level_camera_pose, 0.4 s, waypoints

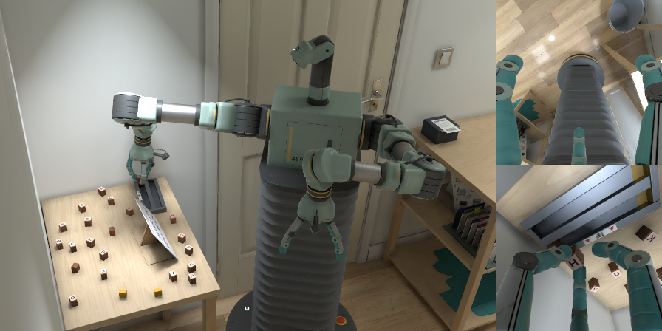R -356 1285 1801, -11 99 -5, -66 -11 -75, 27, tips 0 -20 147, 23 14 147, -16 10 147. L 202 1002 1145, 0 100 0, -93 0 -37, 142, tips 0 82 147, 71 -41 147, -71 -41 147. Base. Camera 1361, 2 56 83, 100 -4 0
R411821700489599495434489425027t500500500i500500500m500500500 L551751536500600500407500463142t500500500i500500500m500500500 B500500500

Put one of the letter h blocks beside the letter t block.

R412823703489599497432490428013t500505498i499500500m505493497
